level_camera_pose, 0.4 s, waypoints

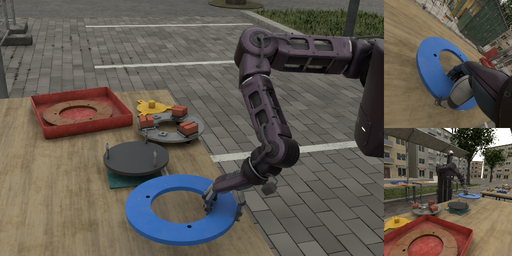R 94 565 760, -4 100 1, -96 -4 26, 52, tips 14 8 105, 18 73 106, 3 73 106, -11 75 102, -23 68 92. Base. Camera 651, 2 42 91, 100 -4 0
R524641440496600501404496526052t500500500i500500500m500500500r500500500l500500500 B500500500

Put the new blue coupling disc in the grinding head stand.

R524627440495600501404495526038t503548482i500473495m501483496r500492500
